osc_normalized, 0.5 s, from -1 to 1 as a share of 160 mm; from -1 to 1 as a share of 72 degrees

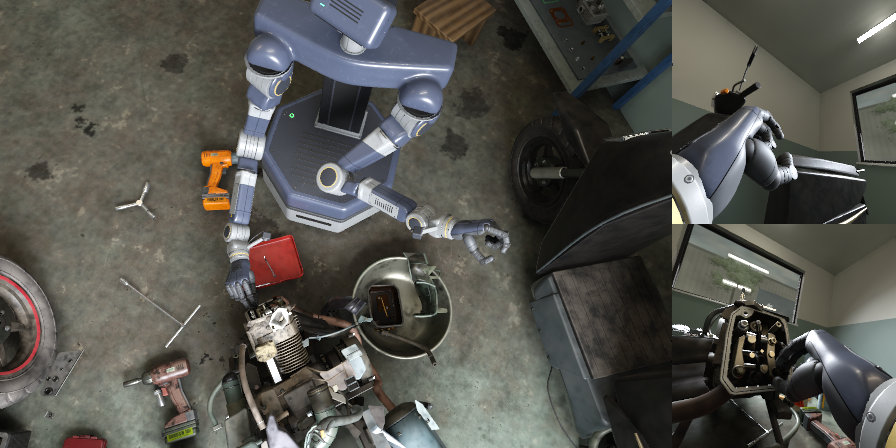R 640 -100 287, 69 58 -43, 58 -8 81, 16, tips 15 31 124, 24 62 125, 6 62 125, -10 40 66, -22 39 59. L 453 484 677, 66 75 4, 41 -31 -86, 12, tips 18 -28 106, 17 -66 108, 6 -43 74, -10 -40 66, -22 -39 60. Base. Camera 881 62 1641, -38 1 -92, -24 97 11

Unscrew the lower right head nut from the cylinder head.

[0.011, 0.013, -0.005, 0.069, 0.055, -0.044, 0.91, 0.001, 0.034, 0.002, 0.000, -0.043, 0.002, 0.000, -0.044, 0.003, 0.000, 0.000, 0.000, 0.000, 0.000, 0.000, 0.000, 0.000, 0.000, 0.000, 0.000, 0.000, 0.73, 0.000, 0.000, 0.000, 0.000, 0.000, 0.000, 0.000, 0.000, 0.000, 0.000, 0.000, 0.000, 0.000, 0.000, 0.000, 0.000, 0.000, 0.000]
